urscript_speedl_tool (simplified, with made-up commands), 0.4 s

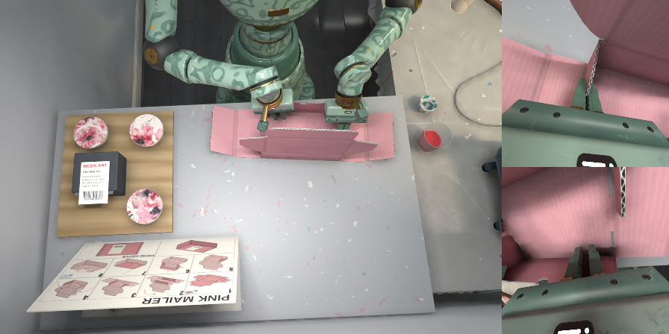R 71 1061 432, 24 97 -2, -97 24 1, 13. L 244 1059 352, -2 78 -63, -100 -1 1, 3. Base. Camera 1086, -1 97 25, 100 1 0

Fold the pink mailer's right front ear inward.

right: speedl(in_tool([0.060, 0.062, -0.047, 0.01, 0.12, -0.02]), a=5)
right: rq_move(223)
left: speedl(in_tool([0.000, 0.000, 0.000, 0.00, 0.00, 0.00]), a=5)
left: rq_move(253)
set_base([0.000, 0.000, 0.000])
